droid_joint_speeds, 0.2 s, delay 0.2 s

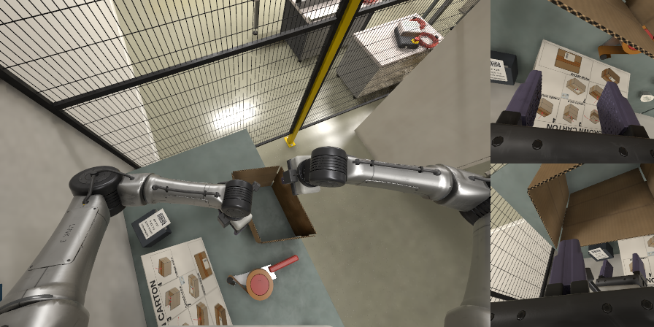R joints 63 48 -87 129 61 -71 -18, 389 -129 1266, 13 28 -95, -98 -13 -17, 0. L joints 54 22 -94 117 65 -96 47, 283 42 1176, -20 14 -97, -76 -65 7, 65. Torso joints 718. Base. Head 0 69. Camera 216 0 1842, 36 0 -93, 0 -100 0

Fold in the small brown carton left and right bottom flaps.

[-0.23, 0.10, -0.34, 0.27, -0.17, -0.39, 0.05, 1.00, 0.19, -0.15, 0.08, -0.62, -0.09, 0.36, -0.95, 0.31, 0.000, 0.000, 0.000, 0.00, 0.00, 0.00]
